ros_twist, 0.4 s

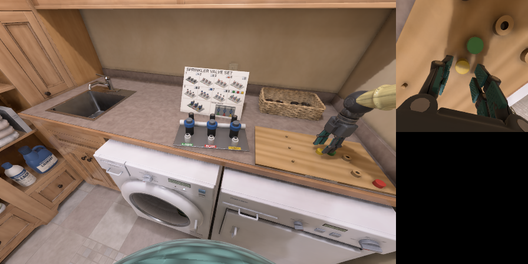R 675 -547 63, 0 1 -100, -98 -19 0, 45. Base. Camera 135 7 559, 76 7 -65, 10 -100 0

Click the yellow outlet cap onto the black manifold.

twist: {linear: {x: 0.001, y: -0.001, z: -0.013}, angular: {x: 0.00, y: 0.00, z: 0.00}}
gripper: {position: 0.045}
cmd_vel: {linear: {x: 0.000, y: 0.000}, angular: {z: 0.000}}
